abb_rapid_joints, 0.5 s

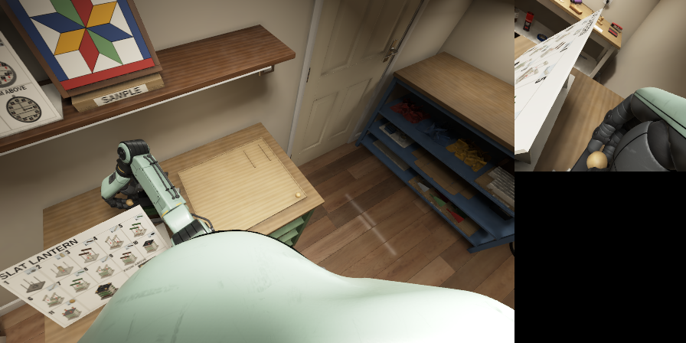R joints -21 30 78 35 -93 -64, 595 324 187, 0 0 -100, -1 100 0, 15, tips 19 38 148, 31 73 149, 8 73 149, -13 49 72. Torso joints 818. Base. Camera 98 -23 936, 52 -18 -83, -33 -95 0
MoveAbsJ [-20.5,30.0,77.6,34.7,-92.7,-63.6], vmax, fine, tool0;
g_MoveTo 15.2;
Set_thumb [18.6,38.4,148.0];
Set_index [30.8,72.6,149.4];
Set_middle [7.7,72.7,149.1];
Set_ring [-13.4,49.3,71.7];
Set_torso [818.2];
Set_base [0.0,0.0,0.0];

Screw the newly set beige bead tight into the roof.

MoveAbsJ [-26.6,19.2,95.2,12.3,-79.3,-19.0], vmax, fine, tool0;
g_MoveTo 0.4;
Set_thumb [20.6,49.3,144.9];
Set_index [29.8,67.0,147.7];
Set_middle [7.7,67.6,147.2];
Set_ring [-13.4,50.7,67.7];
Set_base [-0.1,0.0,0.0];
